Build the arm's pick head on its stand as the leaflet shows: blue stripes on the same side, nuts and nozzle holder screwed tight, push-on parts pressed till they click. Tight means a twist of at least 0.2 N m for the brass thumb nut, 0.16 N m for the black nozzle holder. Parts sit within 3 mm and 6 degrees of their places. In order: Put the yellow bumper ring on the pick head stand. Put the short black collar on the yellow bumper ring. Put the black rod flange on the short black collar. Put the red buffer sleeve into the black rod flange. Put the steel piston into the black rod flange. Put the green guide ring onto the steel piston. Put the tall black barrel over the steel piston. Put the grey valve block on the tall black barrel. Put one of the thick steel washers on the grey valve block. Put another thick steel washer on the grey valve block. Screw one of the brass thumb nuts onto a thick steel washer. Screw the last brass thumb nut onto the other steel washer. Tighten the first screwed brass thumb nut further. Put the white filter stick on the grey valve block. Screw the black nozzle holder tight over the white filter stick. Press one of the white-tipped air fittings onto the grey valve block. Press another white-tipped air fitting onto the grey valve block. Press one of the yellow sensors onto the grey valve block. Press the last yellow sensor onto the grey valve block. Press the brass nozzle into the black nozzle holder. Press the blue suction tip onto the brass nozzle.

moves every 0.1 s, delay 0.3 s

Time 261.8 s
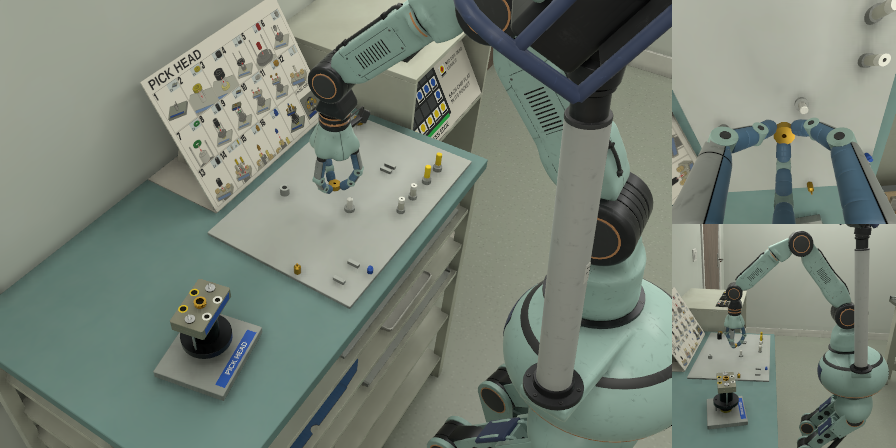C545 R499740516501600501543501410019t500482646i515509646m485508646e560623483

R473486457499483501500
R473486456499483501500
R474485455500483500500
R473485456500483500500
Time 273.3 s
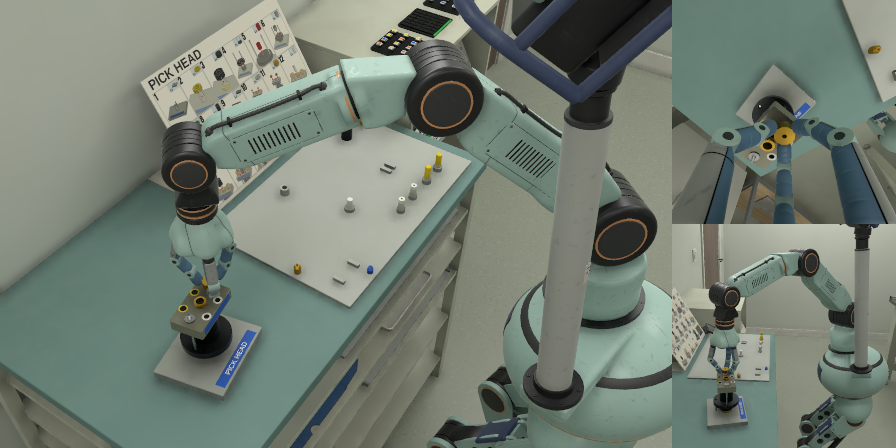C545 R452720437500600500599501484022t500482647i516509647m483510647e537637451

R500500500500523500500t500509496
R500499500500543500500m510494495
R500499500500552500500
R500500500500555500500
R500500500500555500500
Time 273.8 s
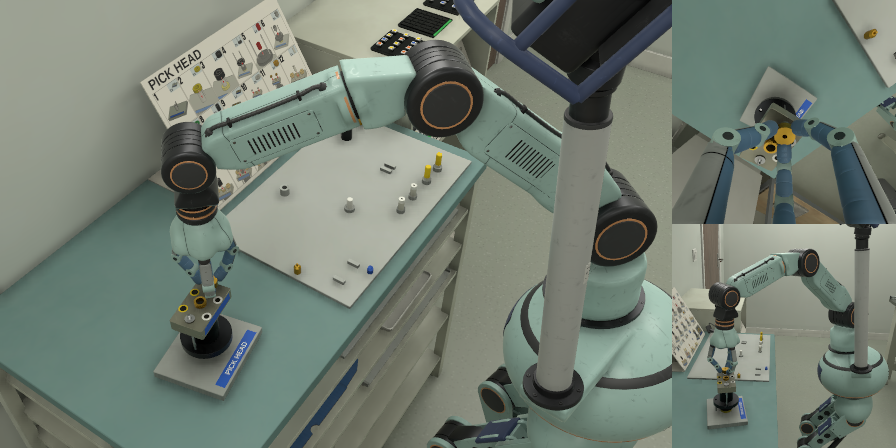C545 R452721437500600500592501461019t500484646i516509646m484509646e537637451

R500500500500554499500
R500500500499555500500
R500500500500554500500
R500500500500554500500
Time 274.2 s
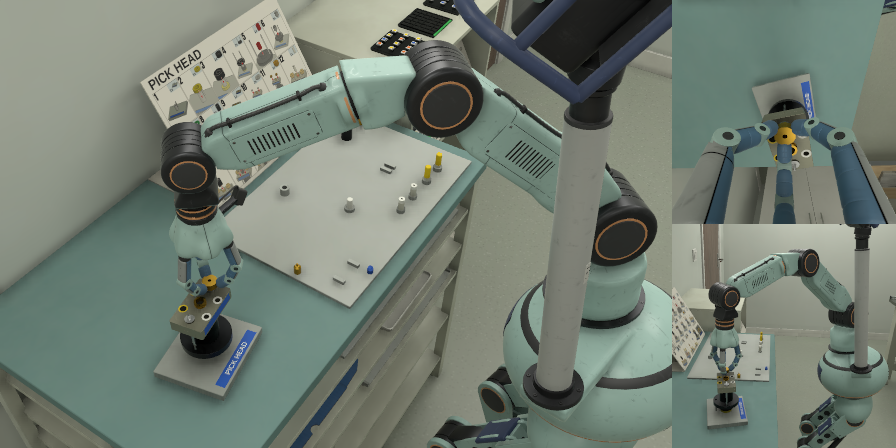C545 R452721437500600501524501403019t500484646i516509646m485509646e536637450

R500500500500554500500
R500500500500555500500
R500500500500556500500
R500500499499555500500
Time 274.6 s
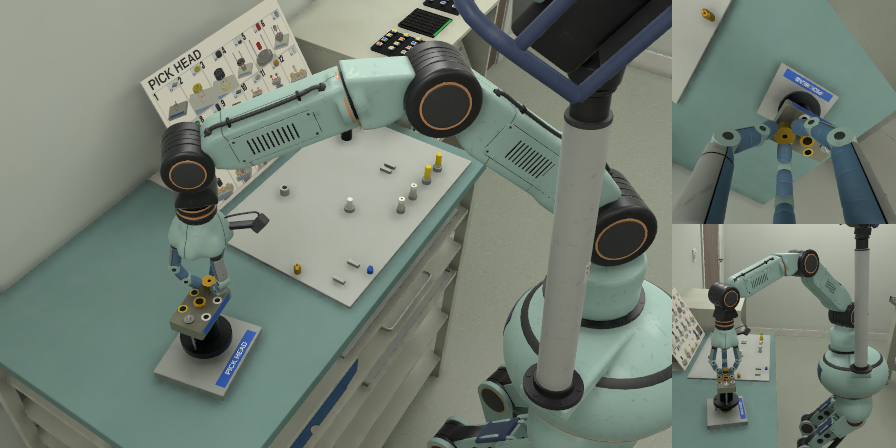C545 R452721437500600500455500411019t500484646i516509646m485509646e536637451

R500500500499554500500
R500500500500554500500
R499500500500554500500
R499500500500554500500
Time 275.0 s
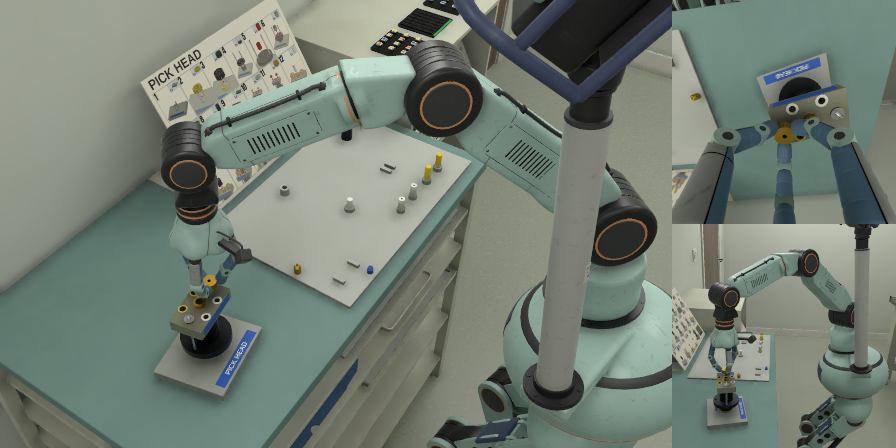C545 R452721437500600500401500484019t500484646i516509646m485509646e536637451

R500500500500556500500
R500500500500555500500
R500500500500555500500i488495494m509493495
R500500500500554500500
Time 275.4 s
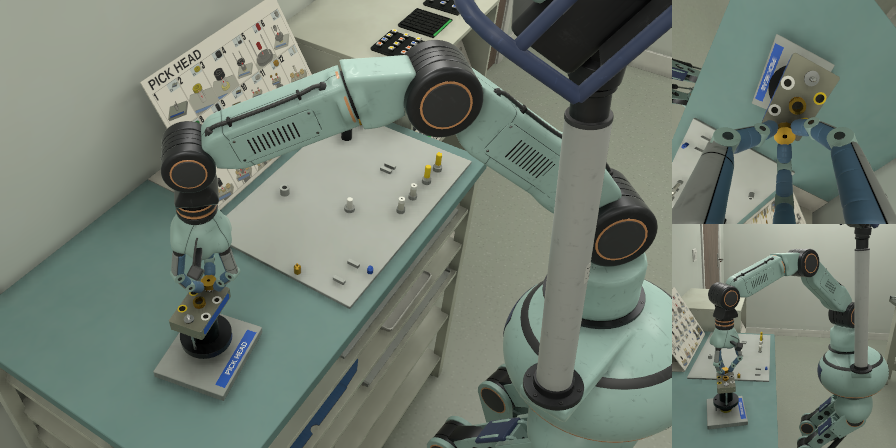C545 R452721437500600500420500560019t500484646i516509646m485509646e536637451

R500500500500554500500
R500499500500555500500
R500499500500555500500
R500500500500555500500
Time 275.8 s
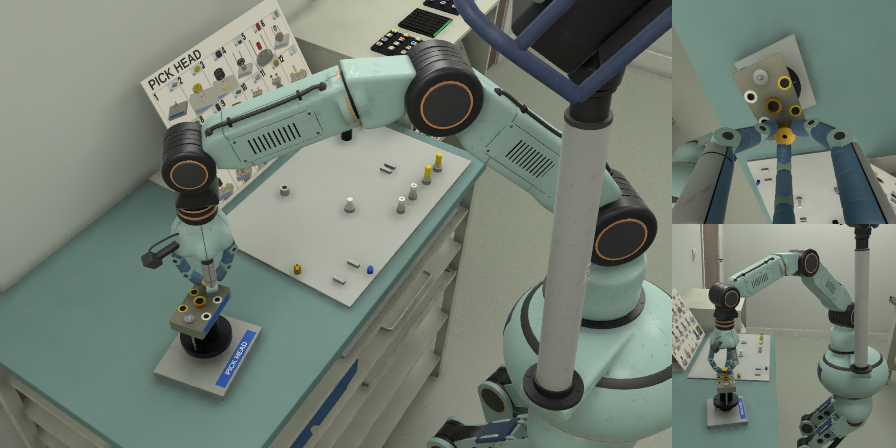C545 R452721437500600500480500598019t500484646i516509646m484509646e537637451

R500500500500556500500
R500499500500556500500
R500499500500551500500
R500500500500531500500
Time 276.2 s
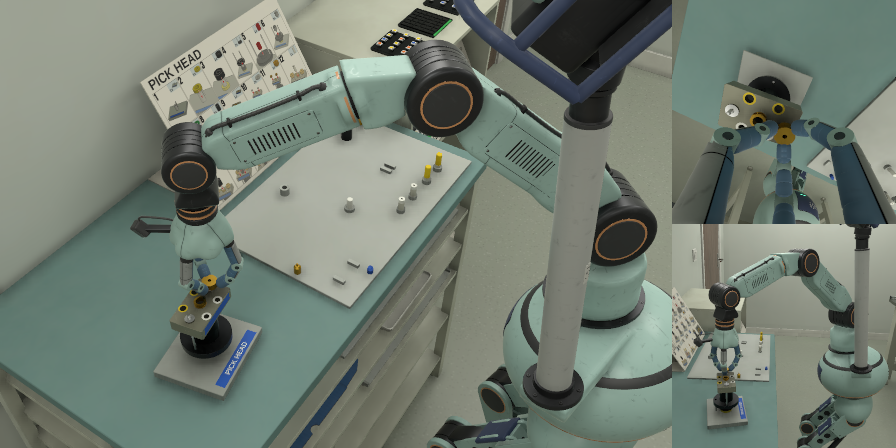C545 R452721437500600500567500575019t500484646i516509646m484509646e537637451

R500500501501511500500
hold
R500499500500500500500
Rt500506497i492496496m507495496
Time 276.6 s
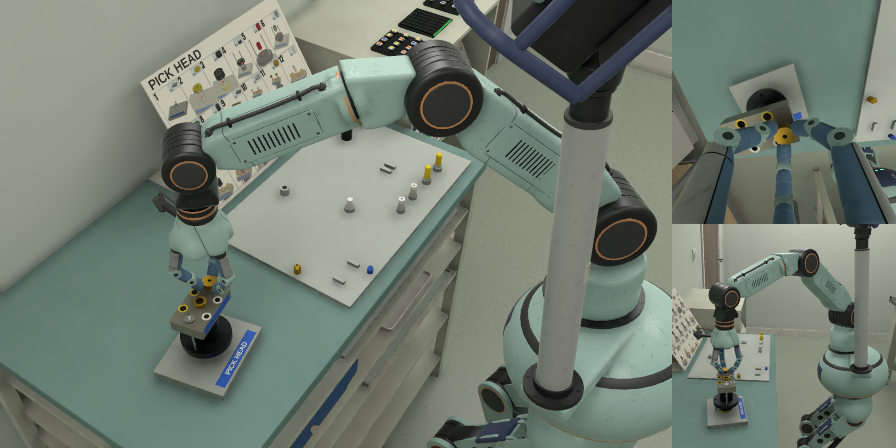C545 R452721437500600501594500534019t500484646i515509646m484509646e536637450

R500500500500499500500t500502499i497499499m502498499
R500500500500497500500t500499500i501501500m499500500
R500499500500489500500t500497500i503502500m498501500
R500499500500479500500t500497500m497502500
R500499500500465500500i502501500
